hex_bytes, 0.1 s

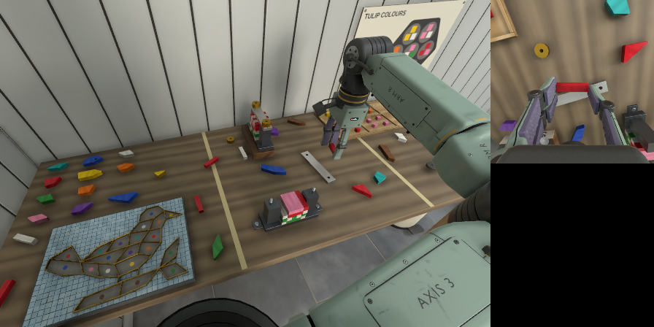R 249 414 480, 0 100 0, 8 0 -100, 49. Base. Camera 485, 0 71 71, 100 0 0

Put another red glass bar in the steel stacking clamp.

7478AC7978087FF7C5A3E800800800
